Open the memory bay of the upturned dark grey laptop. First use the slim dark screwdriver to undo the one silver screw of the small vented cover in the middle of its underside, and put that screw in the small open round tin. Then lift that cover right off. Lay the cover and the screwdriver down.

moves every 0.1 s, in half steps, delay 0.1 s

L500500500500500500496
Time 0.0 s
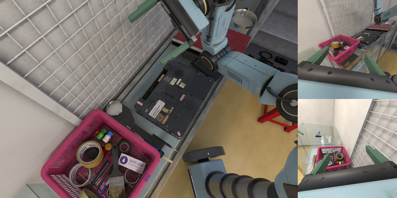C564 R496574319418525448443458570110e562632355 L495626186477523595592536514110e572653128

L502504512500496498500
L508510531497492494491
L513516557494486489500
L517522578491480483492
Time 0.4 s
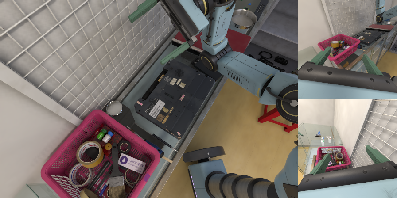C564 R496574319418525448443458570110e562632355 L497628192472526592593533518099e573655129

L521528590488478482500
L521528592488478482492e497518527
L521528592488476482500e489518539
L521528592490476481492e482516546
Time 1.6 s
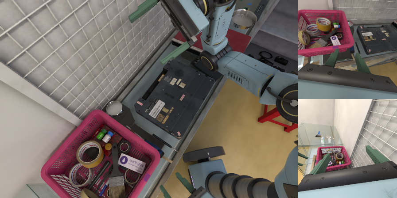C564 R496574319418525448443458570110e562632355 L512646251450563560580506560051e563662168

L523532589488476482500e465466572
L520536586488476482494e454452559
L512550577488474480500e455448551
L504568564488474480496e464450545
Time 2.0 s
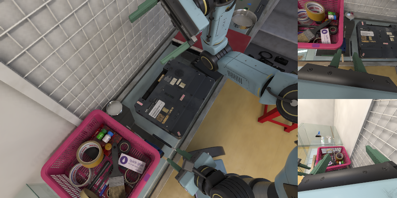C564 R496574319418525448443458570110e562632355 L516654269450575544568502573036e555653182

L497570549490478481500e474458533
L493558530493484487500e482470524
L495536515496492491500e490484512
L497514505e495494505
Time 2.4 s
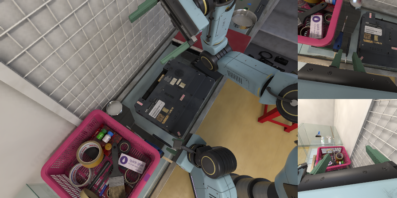C564 R496574319418525448443458570110e562632355 L515667276453582533558501581032e550646188

Le498498500
L500500500
hold
L496512503e498498498
L492530510502498500496e493492495
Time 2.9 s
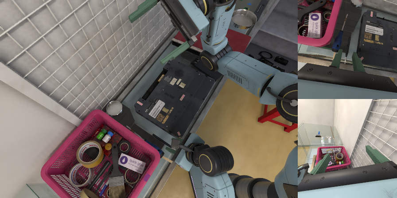C564 R496574319418525448443458570110e562632355 L515667277453582533558500581032e550646188

L486552515e487482494
L483570519e484474499
L486566515e486478501
L495546507e492488500
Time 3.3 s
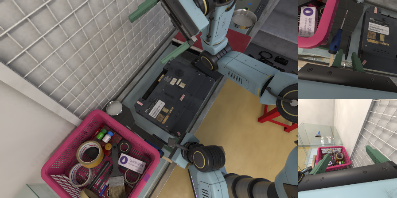C564 R496574319418525448443458570110e562632355 L512679280453582533558500582028e547641188

L500522500e495494497
L500508498
hold
hold
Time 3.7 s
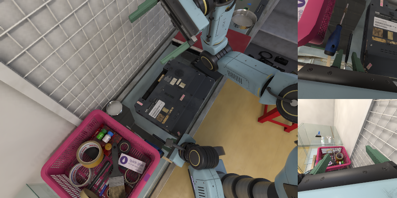C564 R496574319418525448443458570110e562632355 L511684280453582533558500582028e547640188

hold
L500502502
L500506502
L500510500
L500510500
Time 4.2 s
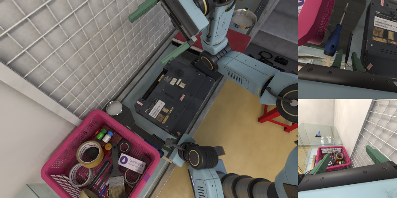C564 R496574319418525448443458570110e562632355 L511685280453582534558499582028e547641188

L500510500
L502510500
L500500500
hold
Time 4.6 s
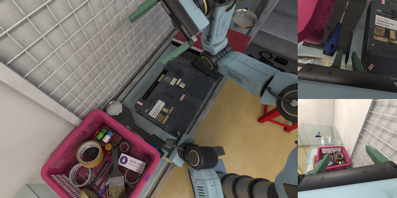C564 R496574319418525448443458570110e562632355 L511686280453582534558500582028e547641188

hold
hold
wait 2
L500500500500500500472
hold
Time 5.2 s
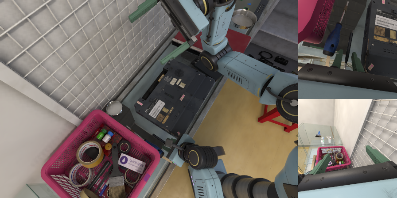C564 R496574319418525448443458570110e562632355 L511686280453582533558499582022e547641188

hold
hold
R500500500500500500496
R502508500499498496500 L500486500
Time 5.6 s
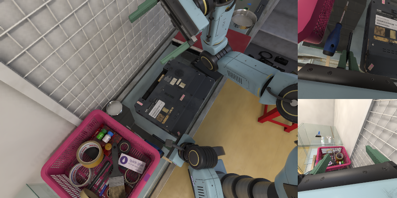C564 R496574319418525448443458570106e562632355 L511686280453582534558499582009e547641188

R504520499500494490491 L500464500
R504536497498490480500 L500436500
R506548497499488472491 L500412502500502502500
R507556497498486468500 L500408508505508505500
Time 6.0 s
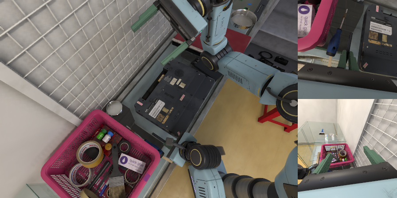C564 R497581318426535443433467567088e563632356 L511673281453582534558500581009e544636188

R509560496500484467491 L495418517514516512500
R509560494500484467500 L494436521519522515500
R507558495500484467491 L494450523519526517500
R510558498498484468500e516494509 L495462525519526517500
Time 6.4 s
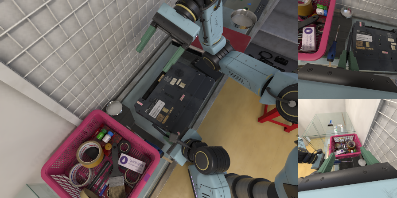C564 R499593317443550435420485558070e564632356 L510659285452572550570497572009e542633184

R510558498498484468491e521488514 L495468525521526516500
R510556498500486465500e524482518 L497472525521526516500
R509554496500486467491e524476520 L498474523519526517500
R512554498498484468500e519478517 L498474523519526517500
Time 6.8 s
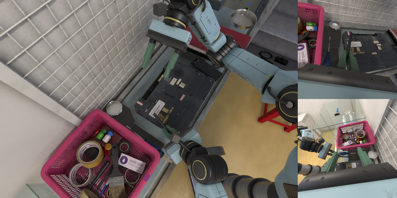C564 R501605317465561429413507549052e569629360 L509652290456558569583496556009e541633179

R512556498498484468491e513478514 L499476525519526517500
R510554498500484467500e513470516 L497476525519526517500
R510554498500484467491e512458518 L498476523519526517500
R512554498498484468500e505456515 L500474520521526516500
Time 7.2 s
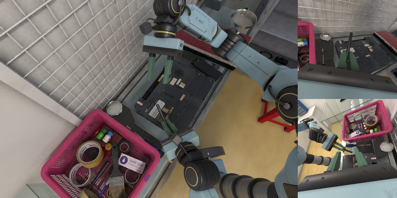C564 R504617317489566425412529538034e572622363 L509647295465542584592500539009e541633176

R512554498498486468496 L500474522521526516500
R510546498499488472500 L499478518517522513500
R506534501500490478500e491472504 L499482514512516510500
R504520501500494488500e495472505 L500488508509510506500
